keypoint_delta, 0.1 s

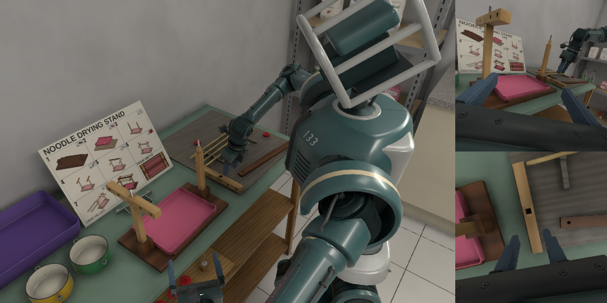R 1 837 1003, -19 97 14, 62 0 79, 40. L -101 809 578, -23 -12 97, 97 3 23, 110. Base. Camera 932, -1 60 80, 100 1 0

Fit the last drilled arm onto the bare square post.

R498515503499500499499500499 L500500500500500500500500500 B500500500
